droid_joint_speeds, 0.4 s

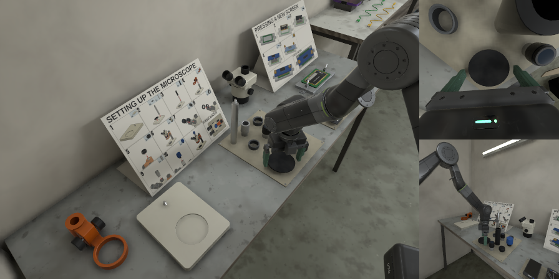R joints 33 57 79 0 44 26, 481 -354 811, 0 0 -100, -87 -50 0, 110. Torso joints 472. Base. Camera 486 311 1564, 26 -65 -72, -94 -34 -3

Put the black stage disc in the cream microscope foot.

[0.00, 0.00, -0.01, 0.00, 0.01, 0.00, 0.52, 0.000, 0.000, 0.000, 0.000]
